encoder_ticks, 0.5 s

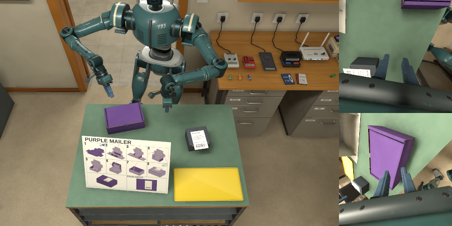R joints 61 62 -69 123 70 -59 94, 448 -163 1023, 37 42 -83, -46 -69 -55, 26. L joints 86 39 -80 92 89 -98 -23, 495 184 1079, -3 -1 -100, -97 -26 3, 30. Torso joints 486. Base. Camera 1375 381 2269, -58 -12 -81, -23 97 2
2737,2751,1262,3443,2839,1373,3123,26,3029,2493,1137,3089,3063,932,1787,30,486,0,0,2048

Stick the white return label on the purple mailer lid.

2738,2751,1262,3442,2840,1373,3122,26,3029,2492,1137,3088,3062,932,1787,30,486,-3,75,1994
